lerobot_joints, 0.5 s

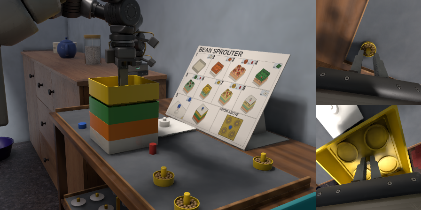R joints 120 6 -104 111 -68 23 28, 433 -33 164, 0 0 -100, -21 -98 0, 11. L joints 109 25 -128 75 -65 24 -116, 623 306 71, 0 0 -100, -97 -26 0, 25. Torso joints 643. Camera 99 -833 341, 47 85 -24, 88 -48 1
{"right_j1.pos": 119.5, "right_j2.pos": 5.7, "right_j3.pos": -104.4, "right_j4.pos": 110.9, "right_j5.pos": -68.5, "right_j6.pos": 23.5, "right_j7.pos": 27.9, "right_grip.pos": 10, "left_j1.pos": 109.0, "left_j2.pos": 25.3, "left_j3.pos": -128.2, "left_j4.pos": 74.6, "left_j5.pos": -65.4, "left_j6.pos": 24.4, "left_j7.pos": -116.4, "left_grip.pos": 23, "t1.pos": 643.3}

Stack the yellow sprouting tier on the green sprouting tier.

{"right_j1.pos": 118.5, "right_j2.pos": 5.5, "right_j3.pos": -104.8, "right_j4.pos": 111.2, "right_j5.pos": -68.2, "right_j6.pos": 22.3, "right_j7.pos": 28.2, "right_grip.pos": 0, "left_j1.pos": 109.0, "left_j2.pos": 25.3, "left_j3.pos": -128.2, "left_j4.pos": 74.6, "left_j5.pos": -65.4, "left_j6.pos": 24.4, "left_j7.pos": -116.4, "left_grip.pos": 23, "t1.pos": 643.3}
